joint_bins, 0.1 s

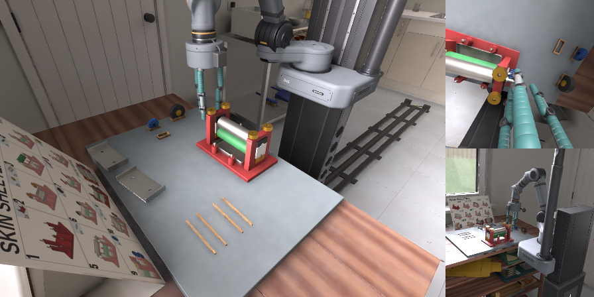R joints 36 -38 18 117 -8 53 -77, 501 -58 111, 0 7 -100, 88 -48 -3, 49. Torso joints 744. Base. Camera 914 474 467, -54 -60 -60, -76 65 3

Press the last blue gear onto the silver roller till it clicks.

127 130 123 120 121 144 124 113 128 128 128 128
